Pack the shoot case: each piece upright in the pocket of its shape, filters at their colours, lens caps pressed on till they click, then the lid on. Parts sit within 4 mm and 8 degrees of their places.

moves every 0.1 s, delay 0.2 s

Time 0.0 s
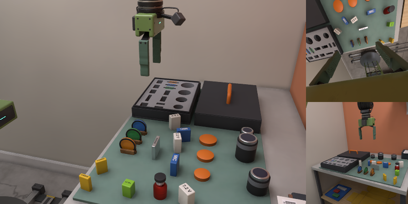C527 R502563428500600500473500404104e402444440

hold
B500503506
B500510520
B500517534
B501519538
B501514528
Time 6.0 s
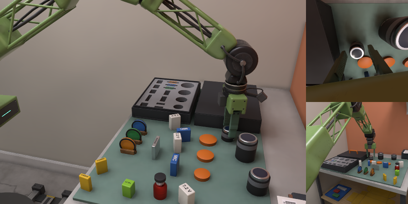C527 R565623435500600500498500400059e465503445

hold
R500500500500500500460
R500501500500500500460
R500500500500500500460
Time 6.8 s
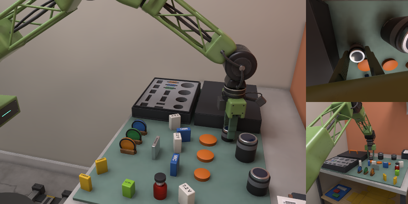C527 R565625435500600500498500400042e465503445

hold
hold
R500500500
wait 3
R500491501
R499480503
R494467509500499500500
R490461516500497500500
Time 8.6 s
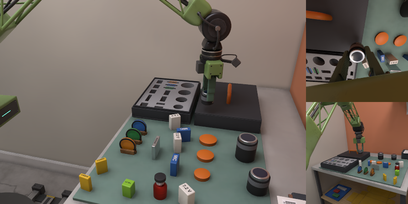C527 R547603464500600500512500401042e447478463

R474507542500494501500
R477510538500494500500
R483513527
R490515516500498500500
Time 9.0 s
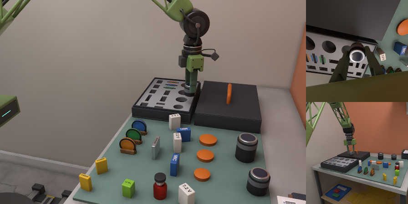C527 R535605483500600500522500402042e442473474

R496512507
R499507502
hold
R500500500
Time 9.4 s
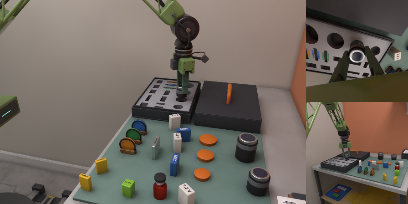C527 R531611489500600500525500403042e443474477

hold
R500500500
hold
hold
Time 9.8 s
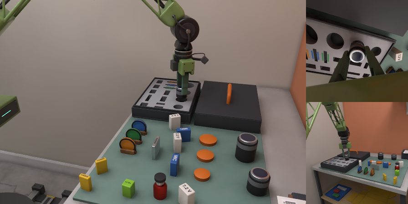C527 R531611489500600500525500403042e443474477

R500503499
R500507499
R500508499
R500507500
R500508500
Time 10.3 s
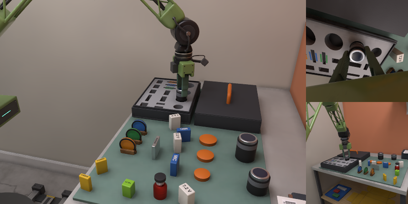C527 R531614489500600500524500403042e444476476

R500510500
R500509500
R500507500
hold
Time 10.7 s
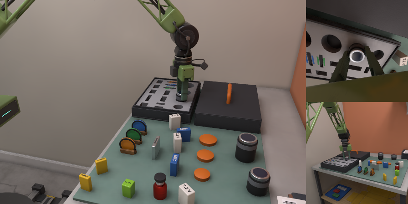C527 R531618489500600500525500403042e445477477

hold
hold
R500501500500500500510
R500501500500500500508
hold
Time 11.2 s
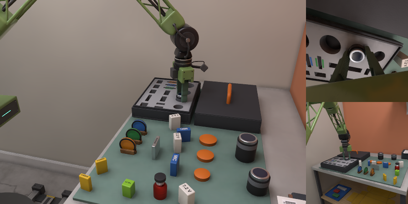C527 R531618489500600500525500403042e446478477

hold
R500493500
R500481500
R498470492
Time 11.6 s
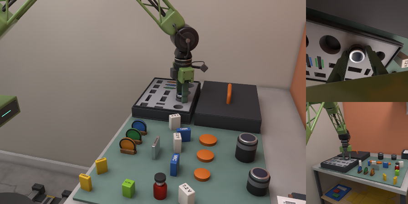C527 R531618489500600500525500403050e446477477

R495467477
R492471462
R489481452
R489490448
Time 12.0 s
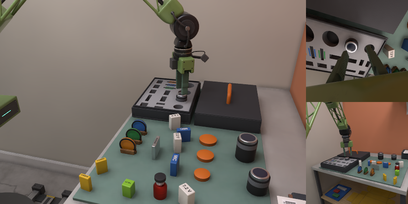C527 R529605480501600500524500403050e439470471

R488495446
R488497445
R488500445
R489501446
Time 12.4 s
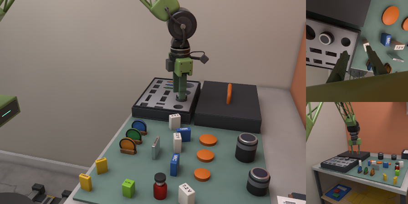C527 R524602456501600500525500403050e435465457

R488500446
R487499445
R488500445
R489500446
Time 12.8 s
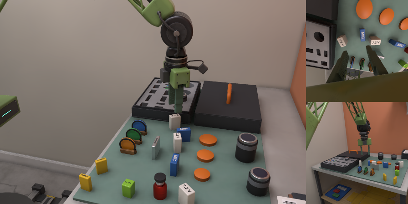C527 R519602433500600500525500403050e432464444

R489500446
R488500446
R488501446
R488502446500500500494
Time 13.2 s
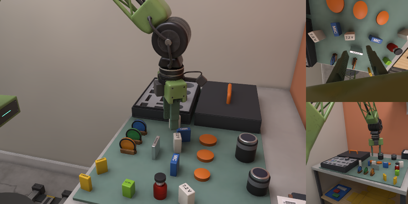C527 R515602409500600500524500403050e429463430

R488504445
R489508448
R490514453
R492518464
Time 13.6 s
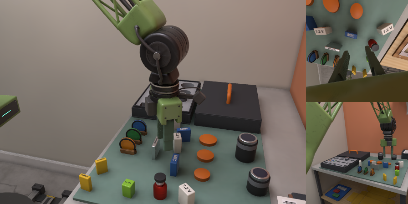C527 R510604385501600501524500403044e427466417

R495519477
R498516490
R499512496
R500506499
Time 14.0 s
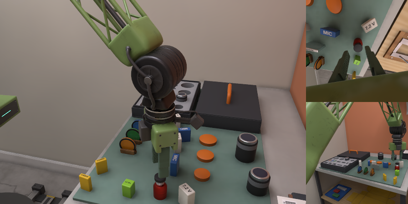C527 R507611374500600501525500403044e429470409

hold
hold
R500504501
R500508501
R501511501500500501500
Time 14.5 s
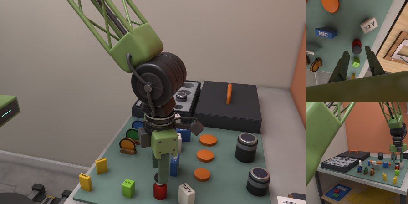C527 R507613374500600500525500403044e430471409

R501511500
R500510500
R499508500
R500504500
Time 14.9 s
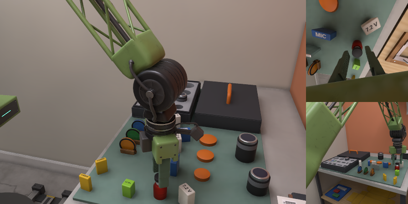C527 R508618374500600500525500403044e433474408

hold
R500500500500500500460
R500500500500500500460
R500500500500500500460
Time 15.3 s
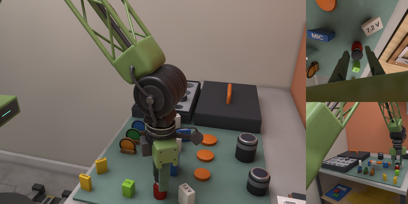C527 R508619374500600500525500403044e433474408

R500500500500500500463
R500500500
hold
hold
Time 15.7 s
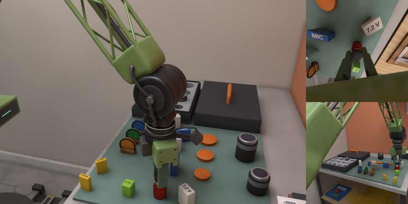C527 R508619374500600500525500403027e433474408

hold
R500491501
R501480503
R502469512
R504464522
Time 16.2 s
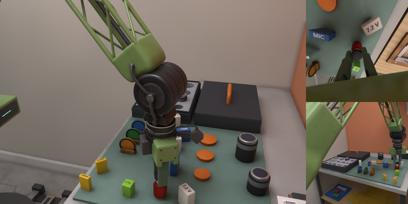C527 R508615375500600500525500403027e431472409

R507466534
R509474544
R511485550
R510490552
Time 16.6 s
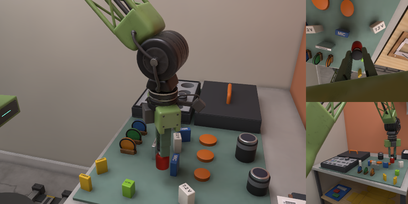C527 R511602389500600500525500403027e427465419

R511495553
R511498553
R511500553
R511500553
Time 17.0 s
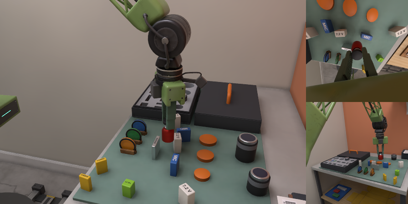C527 R515599412500600500525500403027e428462432

R511499554
R511500554
R510500553
R510500553
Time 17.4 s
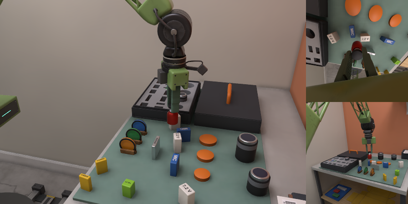C527 R519599435499600500524500403027e431463446

R511501553
R511503552
R510505548
R509507543
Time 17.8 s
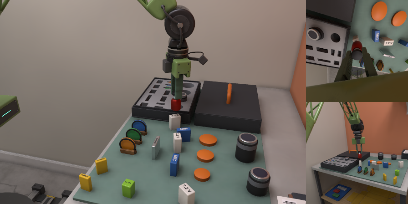C527 R524600458499600500525500403027e434464458

R506510532
R504512521
R502508510
R501505503
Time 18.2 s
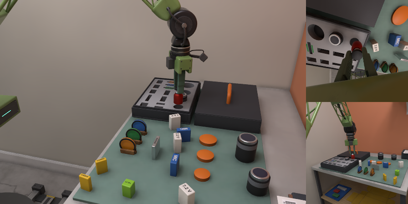C527 R526604473499600500524500403027e437468467

R500502500
R500501500
hold
hold
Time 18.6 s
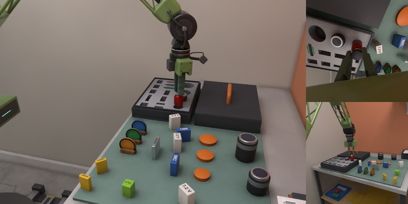C527 R527606473500600500525500403027e438469467

R500503500
R500506499
R500508499
R500507500
R500508500
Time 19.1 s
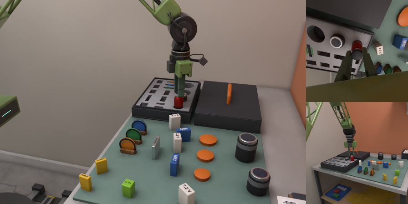C527 R527608473500600500525500403027e439470467

R500509500
R500509500500500499500
R500509500
R500508500
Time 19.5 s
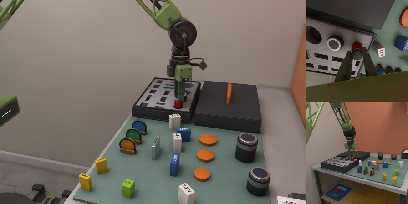C527 R527612473500600500525500403027e441471467

R500507500
R500504500
R500501500
hold
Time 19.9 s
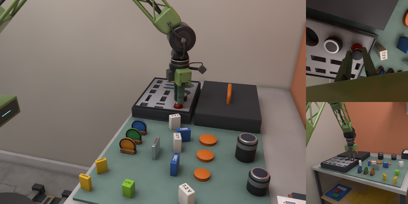C527 R527615473500600500525500403027e442473467

hold
R500501500500500500510
R500501500500500500508
hold
hold
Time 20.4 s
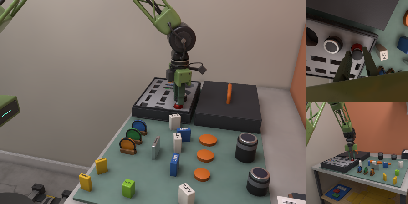C527 R527615473500600500525500403035e442473467

R500495500
R500486500
R494480492500502500500
R484480478500505500500
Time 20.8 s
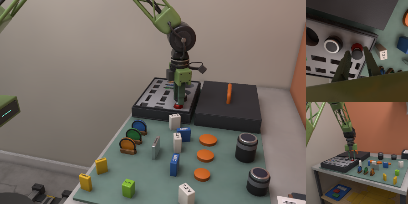C527 R527612473500600500525500403035e441472467

R475484465500507500500
R470491459500509500500
R468496457500509501500
R468498456500509501500
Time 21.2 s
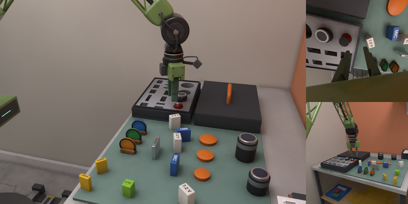C527 R517606460501600500515500401035e433463459

R468499455500510500500
R468499456500510500500
R468499456499509501500
R468500456499509501500
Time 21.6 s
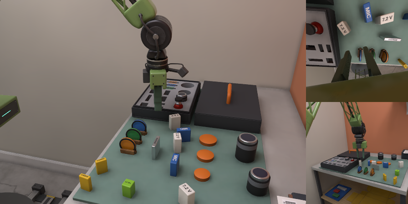C527 R504605441501600501500501400035e425457448

R468500456500510500500
R468500456500510500500
R468500456500509500500
R468500456500509501500
